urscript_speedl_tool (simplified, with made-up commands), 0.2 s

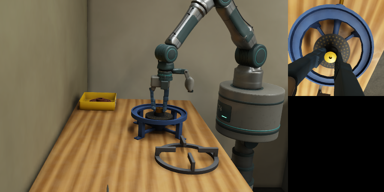R 101 415 1338, 0 100 1, 100 0 -4, 30. Camera 522, 1 26 97, 100 -4 0

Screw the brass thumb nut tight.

speedl(in_tool([-0.026, -0.007, 0.001, 0.01, 0.02, 1.89]), a=5)
rq_move(255)
